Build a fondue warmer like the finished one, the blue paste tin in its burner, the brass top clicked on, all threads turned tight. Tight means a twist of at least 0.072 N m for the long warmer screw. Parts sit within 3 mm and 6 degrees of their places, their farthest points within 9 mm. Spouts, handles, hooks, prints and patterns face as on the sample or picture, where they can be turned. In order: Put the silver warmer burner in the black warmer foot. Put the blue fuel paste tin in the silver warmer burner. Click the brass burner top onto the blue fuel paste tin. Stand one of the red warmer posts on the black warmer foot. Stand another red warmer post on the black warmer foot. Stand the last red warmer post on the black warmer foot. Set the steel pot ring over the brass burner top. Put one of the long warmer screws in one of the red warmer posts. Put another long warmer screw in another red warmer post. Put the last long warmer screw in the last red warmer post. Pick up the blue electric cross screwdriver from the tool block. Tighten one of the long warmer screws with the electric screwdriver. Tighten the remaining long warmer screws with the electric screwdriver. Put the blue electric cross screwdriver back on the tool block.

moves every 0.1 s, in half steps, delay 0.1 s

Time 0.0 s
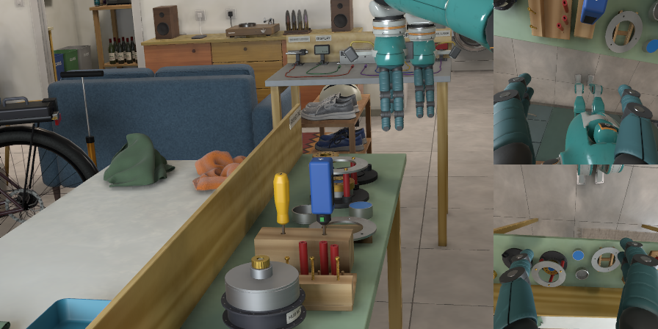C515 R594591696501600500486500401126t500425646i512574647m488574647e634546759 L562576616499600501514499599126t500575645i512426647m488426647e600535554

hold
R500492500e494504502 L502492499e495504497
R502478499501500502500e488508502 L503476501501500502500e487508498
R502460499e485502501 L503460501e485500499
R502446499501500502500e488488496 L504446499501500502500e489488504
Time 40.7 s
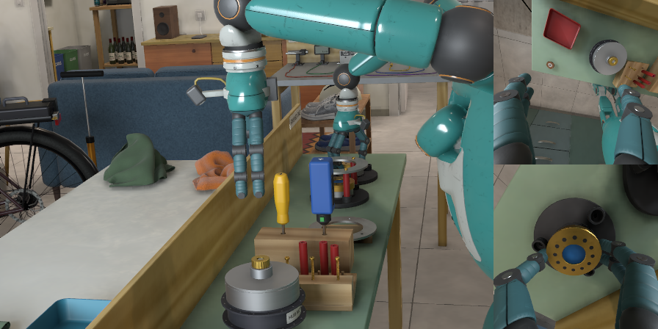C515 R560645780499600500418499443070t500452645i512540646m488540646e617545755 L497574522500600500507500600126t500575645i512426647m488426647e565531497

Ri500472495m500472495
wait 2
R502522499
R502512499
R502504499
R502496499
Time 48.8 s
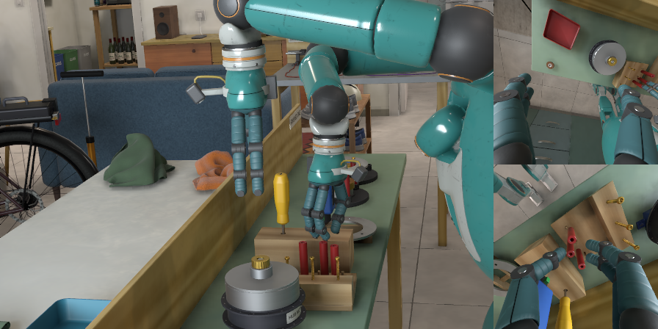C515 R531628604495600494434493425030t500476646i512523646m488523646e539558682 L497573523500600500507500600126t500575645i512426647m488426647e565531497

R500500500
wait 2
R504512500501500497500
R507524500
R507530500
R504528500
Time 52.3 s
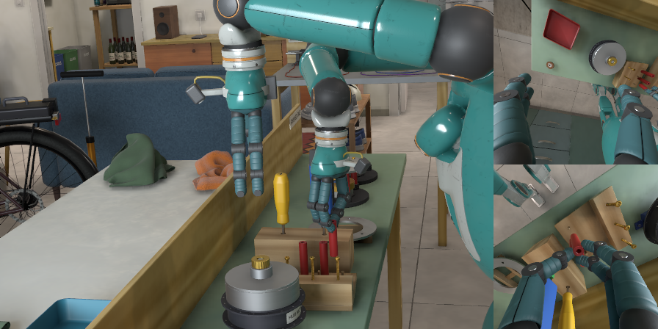C515 R532619605496600494434493425003t500490645i512516647m488506643e540552683 L497573523500600500507500600126t500575645i512426647m488426647e565531497

R517398523501504497500
R522400531501504497500e514438529
R527404542503506498500
R533412548503508498500
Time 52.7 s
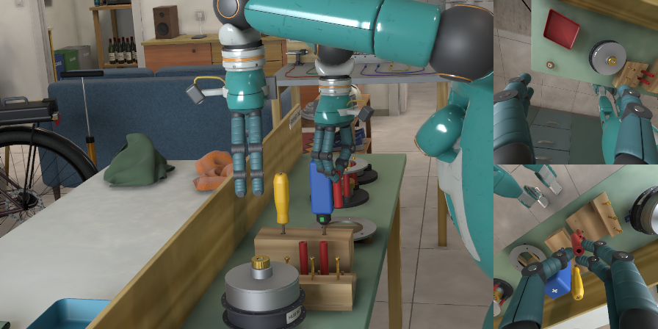C515 R537597612497600496431495428003t500490645i512516647m488506643e543539690 L497573523500600500507500600126t500575645i512426647m488426647e565531497

R538420556502508496500
R542426566502508496500
R543436575502510496500i500487495
R546446580501512494500
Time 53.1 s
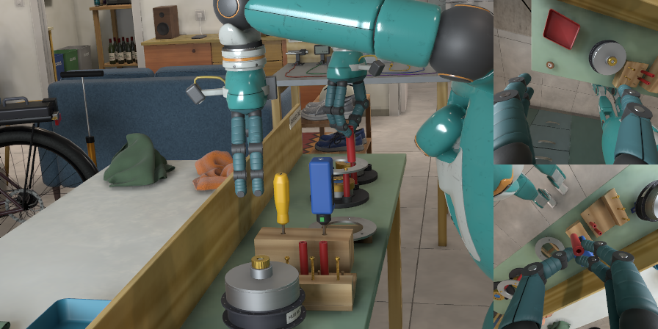C515 R546580626499600497427497432003t500490645i512516647m488506643e549530703 L497573523500600500507500600126t500575645i512426647m488426647e565531497

R547458586503512493500
R547466589504512495500e555480579
R544474593504514495500e564484583
R544482595503514493500
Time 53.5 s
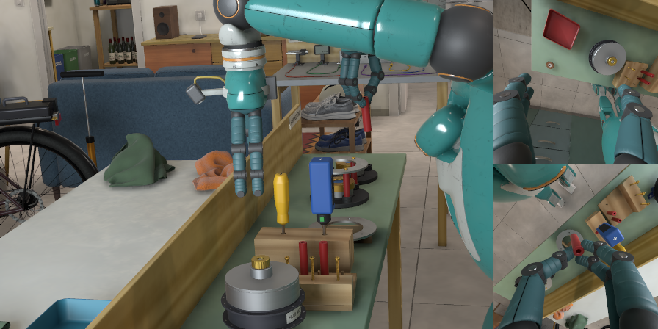C515 R556572646502600499420500440003t500490645i512515647m488506643e562526721 L497573523500600500507500600126t500575645i512426647m488426647e565531497

R540490598503512493500
R537494600503512493500
R536500602503514493500
R534506602504514495500
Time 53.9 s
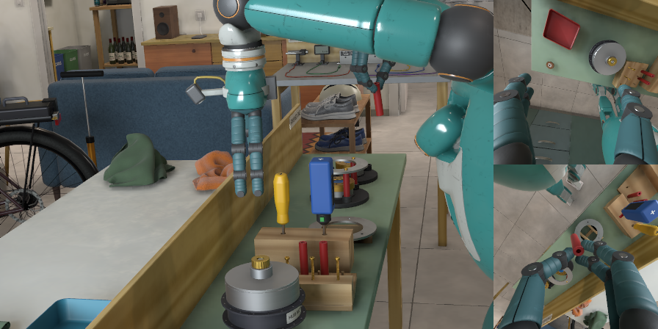C515 R565571668506600499415505448003t500490645i512515647m488506643e581528739 L497573523500600500507500600126t500575645i512426647m488426647e565531497

R532510603504512495500
R529514605503512493500
R525518603501514494500
R520520596502512496500
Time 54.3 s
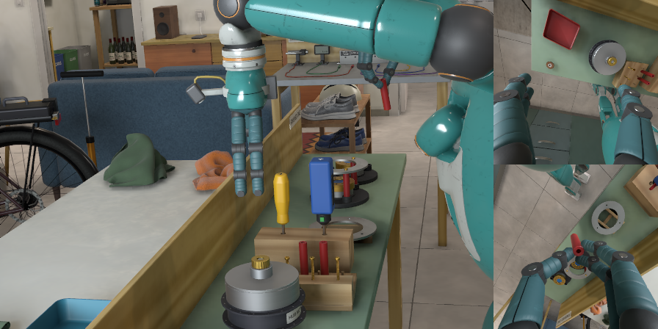C515 R571574691509600500410508456003t500490645i512515647m488506643e609531750 L497573523500600500507500600126t500575645i512426647m488426647e565531497

R513512558502508496500
R505504518
hold
hold
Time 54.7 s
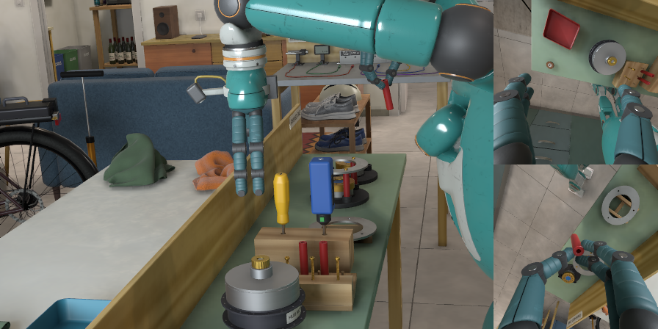C515 R572576698511599500409510460003t500490645i512515647m488506643e618531751 L497573523500600500507500600126t500575645i512426647m488426647e565531497

Rt500506498i500486495
R500498500
R503506524502502499500
R508518566501508497500
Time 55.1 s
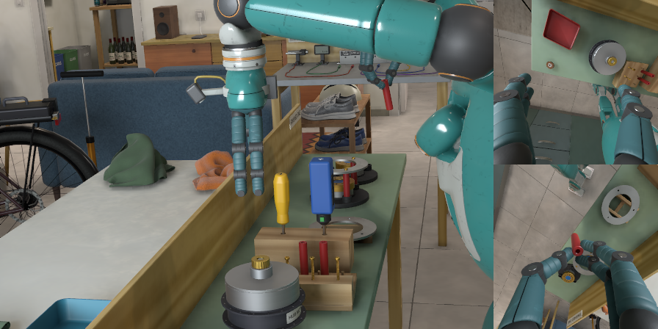C515 R572576700511599501409511460004t500489645i512514647m488506643e620531751 L497573523500600500507500600126t500575645i512426647m488426647e565531497

R512528594500512496500
R515532602502512496500e576498490
R509534601502512496500
R505538601502512496500
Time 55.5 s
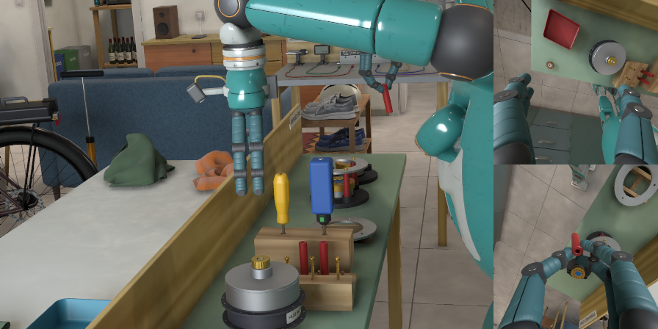C515 R575583722514599499406513469004t500489646i512514647m488506643e637530749 L497573523500600500507500600126t500575645i512426647m488426647e565531497

R504542599501512494500
R501542599501512494500
R500544597502512496500
R496548595502510496500
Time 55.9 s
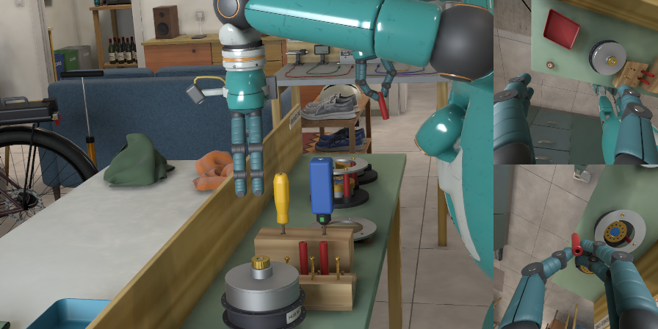C515 R575593744518598498404517478004t500489646i512514647m488506643e640529748 L497573523500600500507500600126t500575645i512426647m488426647e565531497

R493550594502510496500
R491552591502510496500
R489556592502510496500
R489560587501510497500
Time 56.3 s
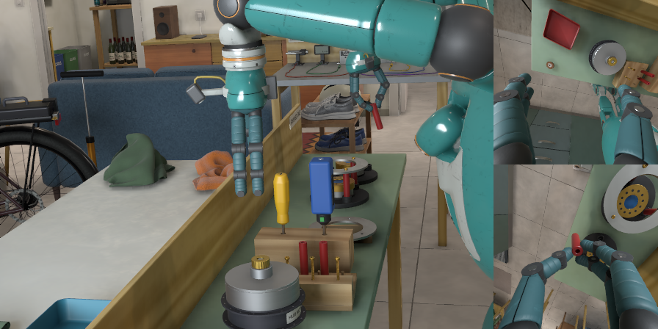C515 R574604764521598497403521486004t500489646i512514647m488506643e633531750 L497573523500600500507500600126t500575645i512426647m488426647e565531497

R487564584501510497500
R485566581501510497500
R484570576501508497500
R484574569501508497500
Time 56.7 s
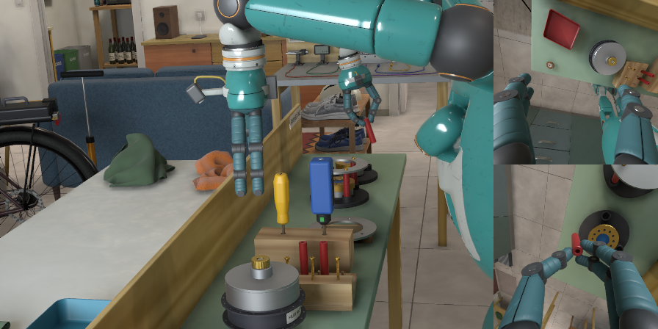C515 R571619782524597495403523493004t500489646i512514647m488506643e621537753 L497573523500600500507500600126t500575645i512426647m488426647e565531497

R485568552501506497500
R489552528
R496532512
R499512503
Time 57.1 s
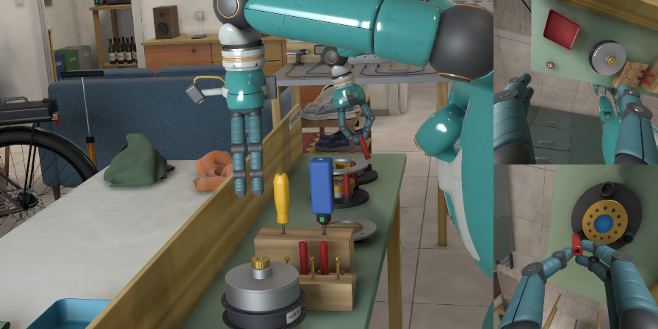C515 R569631790525597494403525496004t500489646i512514647m488506643e612545754 L497573523500600500507500600126t500575645i512426647m488426647e565531497

R499502498
hold
hold
hold
hold
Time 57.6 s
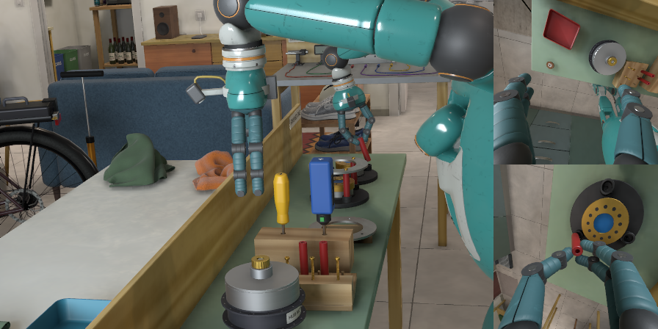C515 R569631790525597495403524496004t500489646i512514647m488506643e612545754 L497573523500600500507500600126t500575645i512426647m488426647e565531497

R498506501499502498500
R496512500
R496512500499500498500
R497508502
R498506501
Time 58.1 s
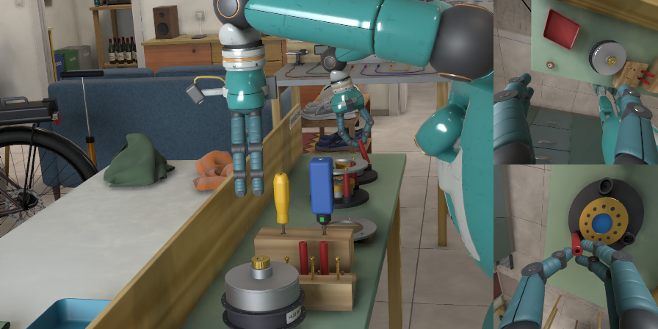C515 R568633790525596494403525496004t500489646i512514647m488506643e610547754 L497573523500600500507500600126t500575645i512426647m488426647e565531497

R498504501
R498502501500500504500
R502502499502500511500
R511500498503500519500
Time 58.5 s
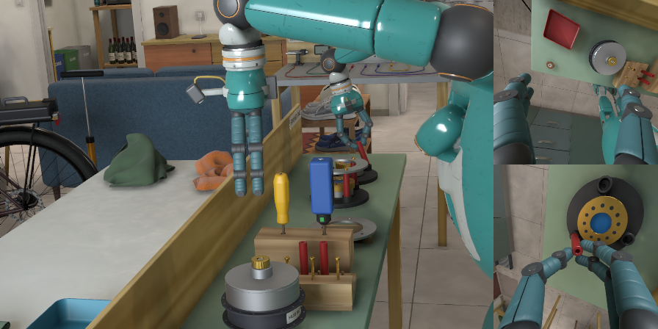C515 R568634791523597494403523496004t500489646i512514647m488506643e611546754 L497573523500600500507500600126t500575645i512426647m488426647e565531497

R517500497504500526500
R519500497504500528500
R521502496504500528500
R517504497502500522500
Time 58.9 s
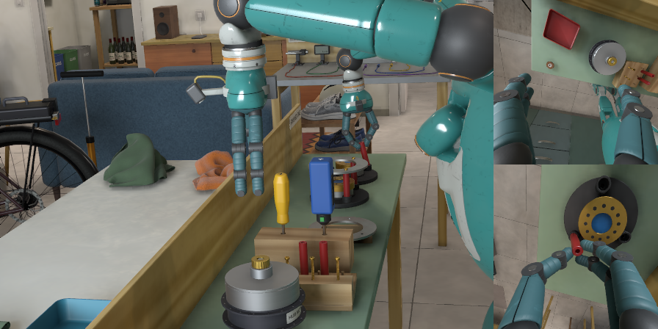C515 R571634790505600497400505497004t500489646i512514647m488506643e623538753 L497573523500600500507500600126t500575645i512426647m488426647e565531497

R512504497501500516500
R506506498
R502506499
hold
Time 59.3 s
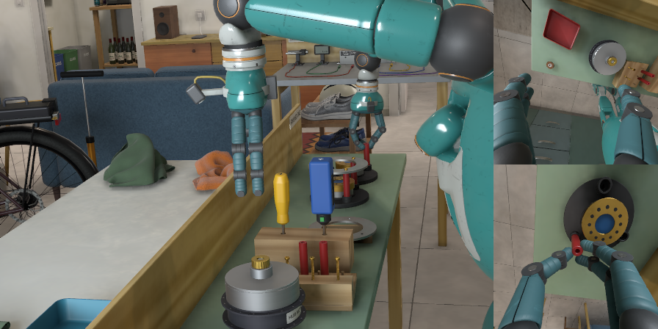C515 R573636790495600498400495497004t500489646i512514647m488506643e626536752 L497573523500600500507500600126t500575645i512426647m488426647e565531497

hold
R500500500t500506497i500491496
Rt500502499i500497499
R500498500t500499500i500501500m500501500
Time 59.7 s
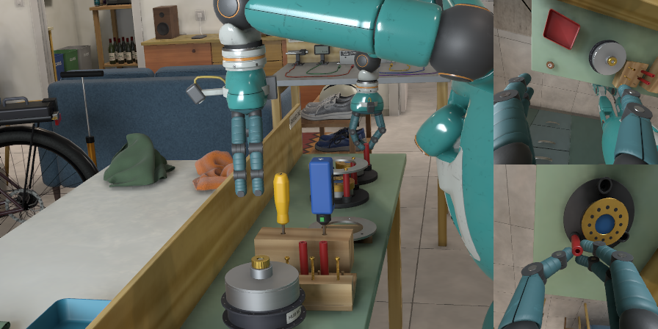C515 R573636790495600498400495497004t500489645i512514647m488506643e626536752 L497573523500600500507500600126t500575645i512426647m488426647e565531497

Rt500498500i500502500m500502500
Rt500497500i500503500m500504500
Rt500496500i500504500m500505501
Rt500490500i500508500m500511502
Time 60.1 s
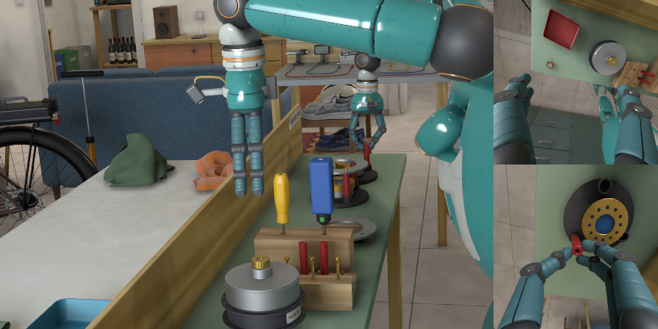C515 R573635790495600498400495497009t500486646i512517647m488509643e626536752 L497573523500600500507500600126t500575645i512426647m488426647e565531497

Ri500505500m500511502
Ri500502500m500509502
Rm500506502
R500498500m500503501
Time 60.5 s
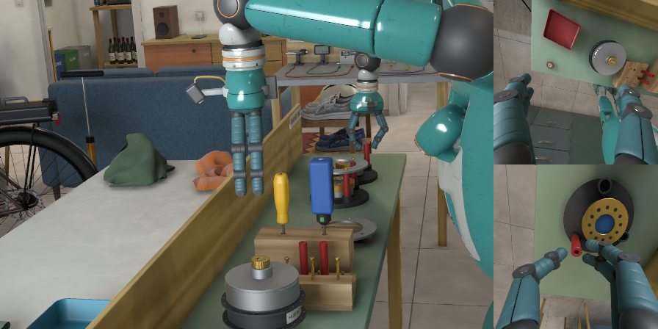C515 R573635790495600498400495497026t500477646i512522647m488519646e626536752 L497573523500600500507500600126t500575645i512426647m488426647e565531497

R500490500
R498480497501498502500m500502500
R485466476500492500500i500501500
R475454452500486500500m500501500
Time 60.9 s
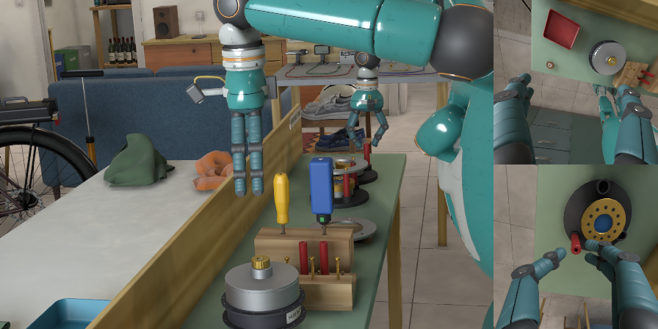C515 R573632789495600498400495496028t500477646i512522647m488522646e628534752 L497573523500600500507500600126t500575645i512426647m488426647e565531497

R463444434500482500500
R457442421500478500500e519488493
R457444416500476500500e514496496
R457446416500476500500
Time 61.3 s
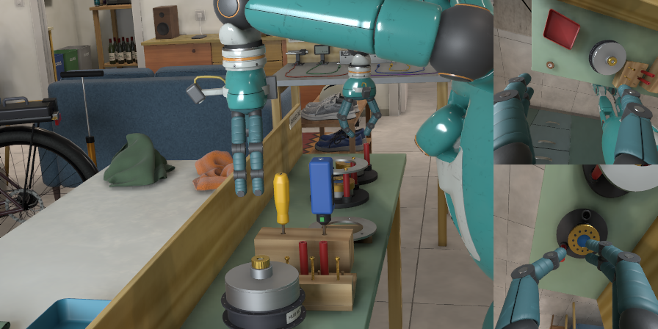C515 R564620773495600498402495481029t500477646i512523647m488522647e632531750 L497573523500600500507500600126t500575645i512426647m488426647e565531497

R457444414500476500500
R458446411500476500500
R457450409498476501500
R458452411497476499500
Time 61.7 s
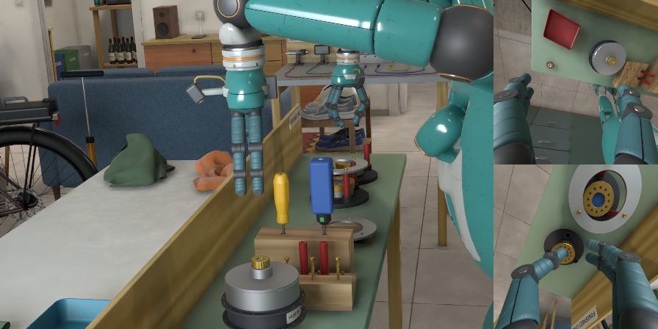C515 R555608754495600498407495463029t500477646i512523647m488522647e630531750 L497573523500600500507500600126t500575645i512426647m488426647e565531497

R459452410499476498500
R460452407500476500500
R460454407498474501500
R462456406498474501500
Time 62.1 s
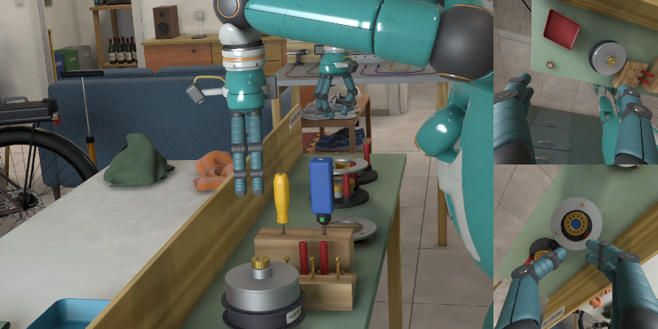C515 R546597734496600497416495446029t500477646i512523647m488522647e621533752 L497573523500600500507500600126t500575645i512426647m488426647e565531497

R463458405500474500500
R464460402500474500500
R463462400498474501500e415508490
R466464401498474501500e414500481
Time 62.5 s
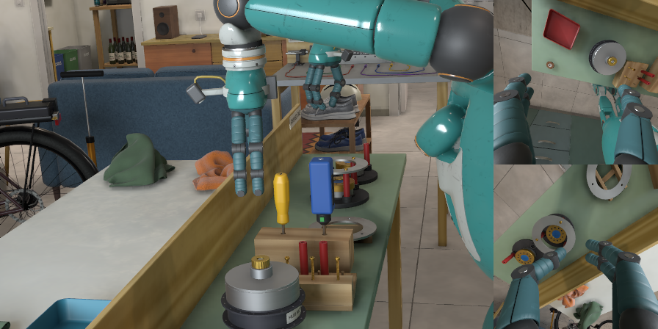C515 R539588712496600496429494430029t500477646i512523647m488522647e604537751 L497573523500600500507500600126t500575645i512426647m488426647e565531497

R469466402500474500500
R468470397499474498500
R468472397497474499500
R470476396498472501500
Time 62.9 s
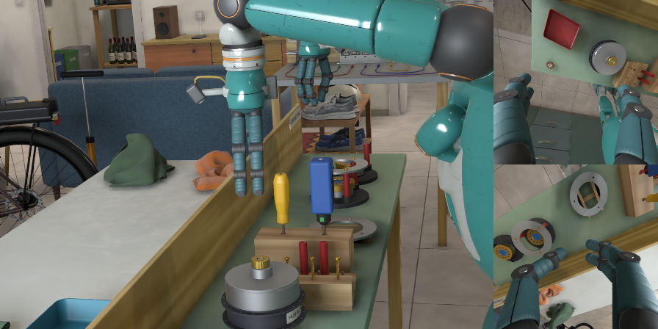C515 R532580690498600495444494417029t500477646i512523647m488522647e583537744 L497573523500600500507500600126t500575645i512426647m488426647e565531497

R471480395500472500500
R473484394500472500500
R474490391498472501500e425490429
R477496392498474501500
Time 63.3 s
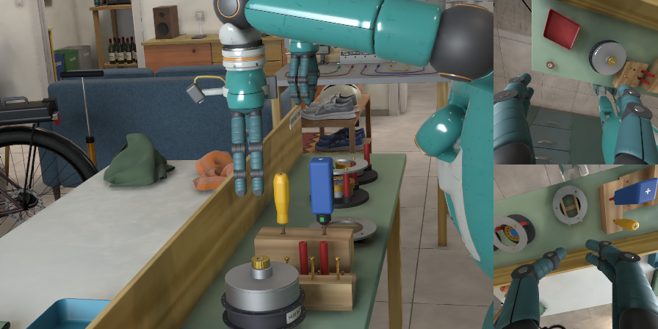C515 R526576666499600494463494407029t500477646i512523647m488522647e564536729 L497573523500600500507500600126t500575645i512426647m488426647e565531497

R478502391498472501500
R478512393498472501500
R479524395499474503500
R482536397499474503500
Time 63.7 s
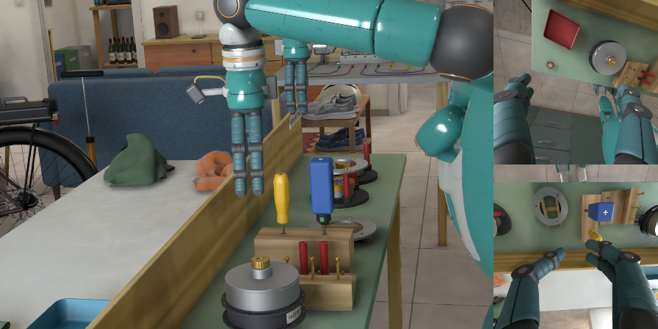C515 R521578642500600494483494402029t500477646i512523647m488522647e550537710 L497573523500600500507500600126t500575645i512426647m488426647e565531497

R487550404500476500500
R488564410500478500500e467526426
R490578424498480501500
R491586437498484501500
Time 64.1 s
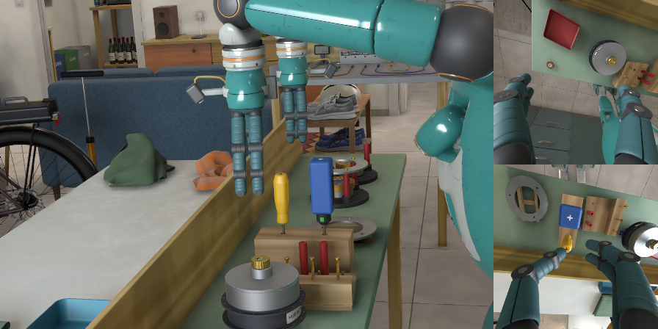C515 R518590622501600494501494400029t500477646i512523647m488522647e543544694 L497573523500600500507500600126t500575645i512426647m488426647e565531497

R492598450498488501500
R495604463498490501500
R498604475498492501500
R498600485e496550486
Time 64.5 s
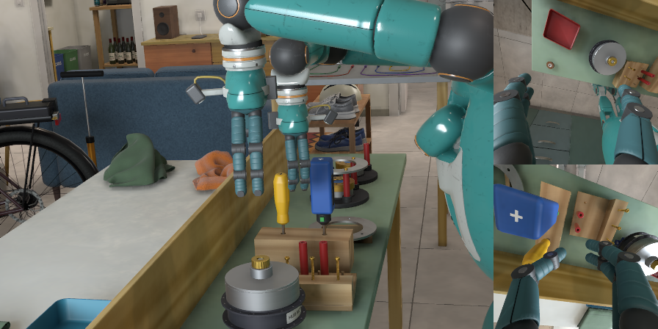C515 R517612612501600494510493401029t500477646i512523647m488522647e540557687 L497573523500600500507500600126t500575645i512426647m488426647e565531497

R498580494500498500500
R501556497
R499528498
R500510500
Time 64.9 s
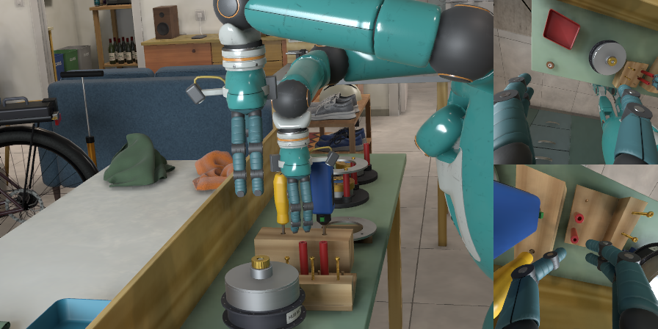C515 R517627610501600493511493401029t500477646i512523647m488522647e540563685 L497573523500600500507500600126t500575645i512426647m488426647e565531497

hold
hold
hold
R500512500
R502526499498500501500
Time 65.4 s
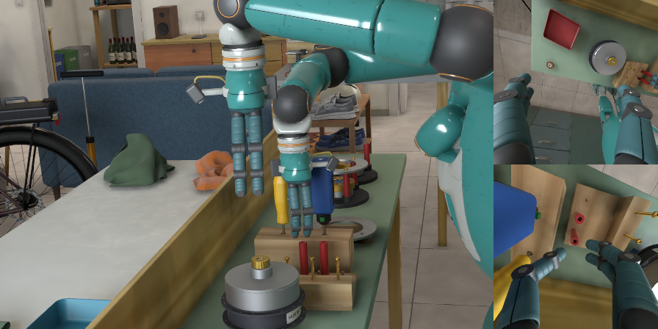C515 R517628610501600493511493401029t500477646i512523647m488522647e540564685 L497573523500600500507500600126t500575645i512426647m488426647e565531497

R502532499
R500530500
R500526500
R500522500
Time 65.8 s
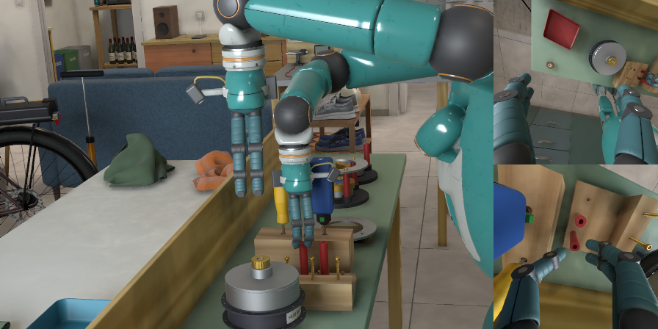C515 R517634610501600492511492401029t500477646i512523647m488522647e540568685 L497573523500600500507500600126t500575645i512426647m488426647e565531497

R500514500
hold
hold
Rt500504500i500495500m500496500
Rt500505500i500494500m500495500
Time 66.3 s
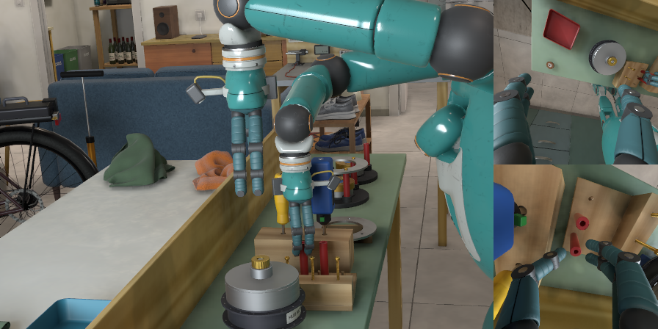C515 R517637610501600493511492401029t500477646i512523647m488522647e540569685 L497573523500600500507500600126t500575645i512426647m488426647e565531497

Rt500505500
Rt500505500i500494500m500495500
Rt500505500i500494500m500495500
Rt500505500i500494500m500495500
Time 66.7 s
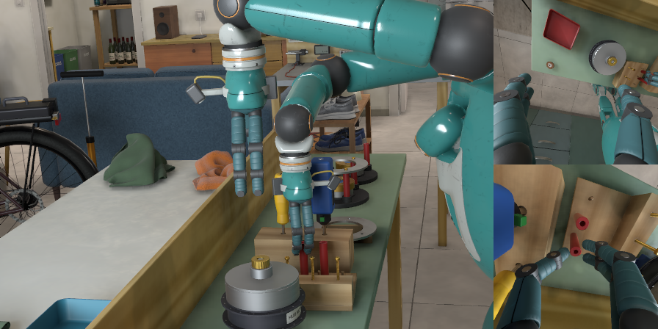C515 R517637610501600492511492401016t500483646i512516647m488517647e540569685 L497573523500600500507500600126t500575645i512426647m488426647e565531497

Rt500505500i500495500m500495500
Rt500501500i500498500m500499500
Rt500504498i500495498m500498499
Rt500508496i500492496m500496498
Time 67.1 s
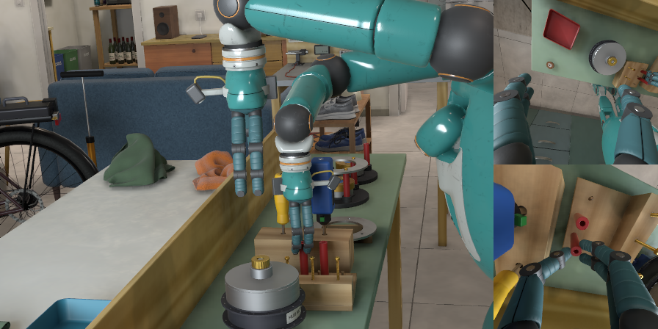C515 R517637610501600492511492401010t500486646i512513648m488513647e540569685 L497573523500600500507500600126t500575645i512426647m488426647e565531497

Rt500511495i500490496m500494497
hold
Ri500489496m500496499
Rt500508497
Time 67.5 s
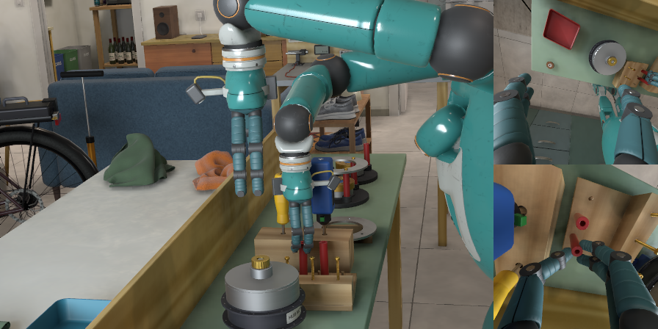C515 R517637610501600493511492401005t500489644i512514647m488507644e540569685 L497573523500600500507500600126t500575645i512426647m488426647e565531497

Ri500488495
R500496500
R500484500
R500468500
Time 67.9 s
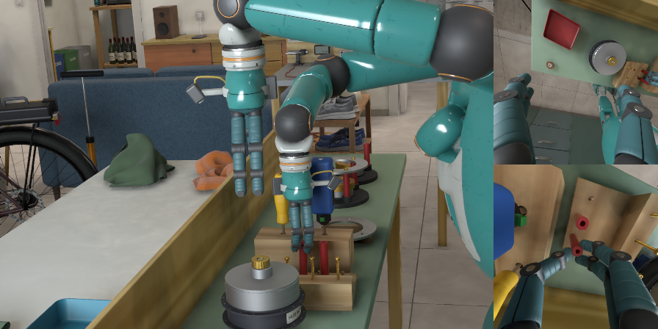C515 R517636610501600493511492401004t500488645i512513647m488506644e540568685 L497573523500600500507500600126t500575645i512426647m488426647e565531497

R499442503
R499418506e497450507
R498402508499502498500e499440510
R497396514499506498500
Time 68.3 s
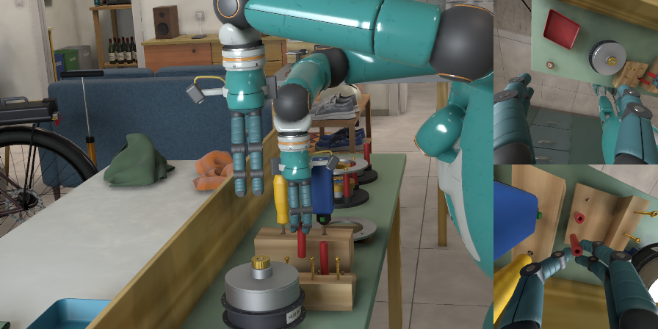C515 R517622611501600492511492401004t500488645i512513647m488506644e540558687 L497573523500600500507500600126t500575645i512426647m488426647e565531497

R495394522499508498500
R493396533499510498500
R490402544499512498500
R489406554499516498500
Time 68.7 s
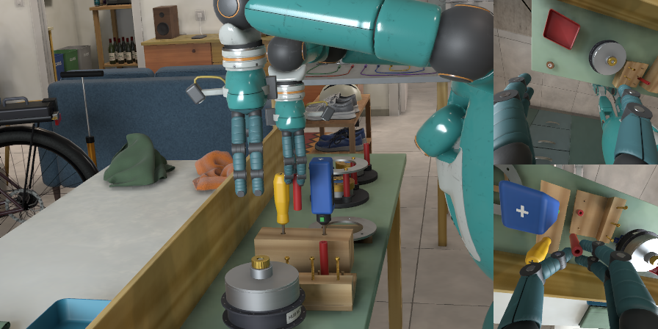C515 R515599617501600491505491401004t500488645i512513647m488506644e542547693 L497573523500600500507500600126t500575645i512426647m488426647e565531497

R488416567499520498500
R485426578498522497500e526460552
R486440587498526497500e530468559
R487452596498528497500e533478564
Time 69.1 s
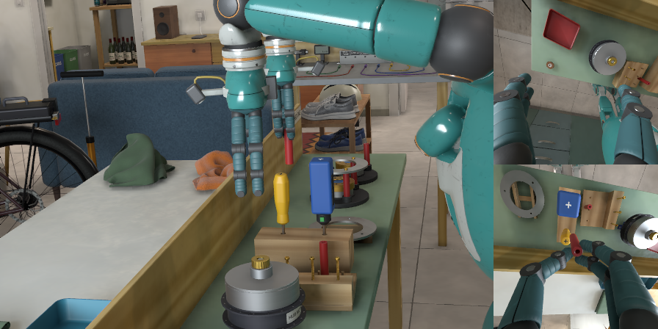C515 R512581632501599489489490401004t500488645i512513647m488506644e548539705 L497573523500600500507500600126t500575645i512426647m488426647e565530497

R489468602497530495500e535490570
R491476605495532496500e540496571
R493488609496534498500e546502573
R497494608496532498500e551502569
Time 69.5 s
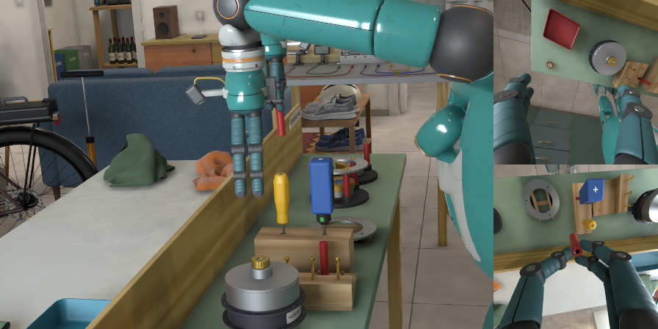C515 R510574655501599486466487407004t500488645i512513647m488506644e557537721 L497573523500600500507500600126t500575645i512426647m488426647e565531497

R502506608496532498500e553506566
R503510609496534498500e559508564
R505516608496534498500e562508560
R508524606496532498500
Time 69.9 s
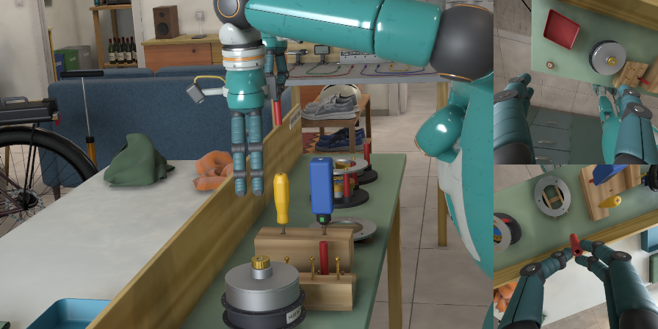C515 R510575679499598483443485419004t500488645i512513647m488506644e569539735 L497573523500600500507500600126t500575645i512426647m488426647e565531497

R511528604497532499500
R516526604496532500500
R520532603496532500500
R522536602496532500500
